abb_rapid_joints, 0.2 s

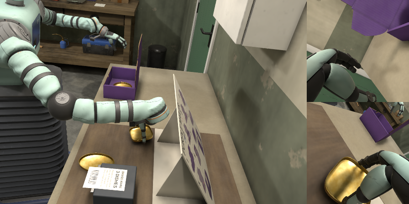R joints 45 56 -25 61 136 -110 -56, 514 -377 35, 0 2 -100, -4 100 2, 81, tips 12 -10 104, 19 88 105, 3 88 105. L joints 9 70 -8 122 55 -39 21, 503 313 130, 49 -1 -87, -75 52 -42, 56, tips 13 -5 105, 17 -73 106, 3 -73 105. Torso joints 229. Base. Camera 326 -1123 657, 24 82 -53, 97 -22 10
T_ROB_R: MoveAbsJ [44.9,56.3,-24.8,61.2,135.7,-109.7,-56.2], vmax, fine, tool0;
T_ROB_R: g_MoveTo 80.6;
T_ROB_R: Set_thumb [12.3,-9.5,103.5];
T_ROB_R: Set_index [18.5,88.4,104.5];
T_ROB_R: Set_middle [3.3,87.5,105.0];
T_ROB_L: MoveAbsJ [9.4,70.1,-8.4,122.0,54.6,-39.4,21.5], vmax, fine, tool0;
T_ROB_L: g_MoveTo 55.8;
T_ROB_L: Set_thumb [12.8,-4.7,104.7];
T_ROB_L: Set_index [17.4,-73.0,105.6];
T_ROB_L: Set_middle [2.9,-73.2,105.1];
Set_torso [228.9];
Set_base [0.0,0.0,0.0];

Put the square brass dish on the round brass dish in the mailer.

T_ROB_R: MoveAbsJ [45.6,58.1,-24.8,63.3,137.8,-110.9,-53.5], vmax, fine, tool0;
T_ROB_R: g_MoveTo 70.3;
T_ROB_R: Set_thumb [13.3,9.7,106.9];
T_ROB_R: Set_index [17.4,75.9,107.5];
T_ROB_R: Set_middle [3.4,83.4,105.5];
T_ROB_L: Set_thumb [12.9,-4.6,104.7];
T_ROB_L: Set_index [17.4,-73.2,105.6];
T_ROB_L: Set_middle [3.0,-74.0,105.9];
